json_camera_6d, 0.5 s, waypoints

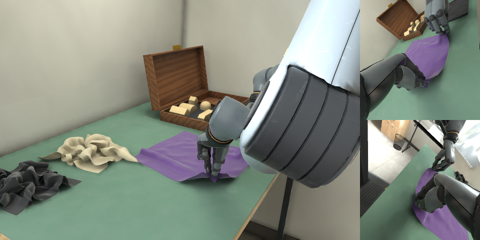R 227 85 971, -4 94 33, -57 25 -78, 0, tips 16 39 123, 23 46 124, 6 48 123, -14 43 56. L 89 130 814, -4 92 39, 22 39 -89, 0, tips 16 -38 125, 24 -51 125, 6 -50 126, -14 -43 56. Base. Camera 1224, 4 -94 -34
{"right": {"position": [0.227, 0.085, 0.971], "rotation": [0.820, 0.218, -0.529, -0.571, 0.250, -0.782], "gripper": 0.000, "thumb": [0.016, 0.039, 0.123], "index": [0.023, 0.046, 0.124], "middle": [0.006, 0.048, 0.123], "ring": [-0.014, 0.043, 0.056]}, "left": {"position": [0.089, 0.130, 0.814], "rotation": [0.975, -0.054, 0.218, 0.221, 0.393, -0.893], "gripper": 0.000, "thumb": [0.016, -0.038, 0.125], "index": [0.024, -0.051, 0.125], "middle": [0.006, -0.050, 0.126], "ring": [-0.014, -0.043, 0.056]}, "base": [0.000, 0.000, 0.000]}

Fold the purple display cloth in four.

{"right": {"position": [0.227, 0.077, 0.968], "rotation": [0.820, 0.219, -0.529, -0.571, 0.244, -0.784], "gripper": 0.000, "thumb": [0.020, 0.064, 0.111], "index": [0.022, 0.033, 0.117], "middle": [0.006, 0.036, 0.116], "ring": [-0.013, 0.043, 0.056]}, "left": {"position": [0.088, 0.127, 0.812], "rotation": [0.974, -0.049, 0.220, 0.221, 0.400, -0.889], "gripper": 0.000, "thumb": [0.021, -0.072, 0.109], "index": [0.022, -0.034, 0.118], "middle": [0.006, -0.034, 0.116], "ring": [-0.013, -0.042, 0.057]}, "base": [0.000, 0.000, 0.001]}
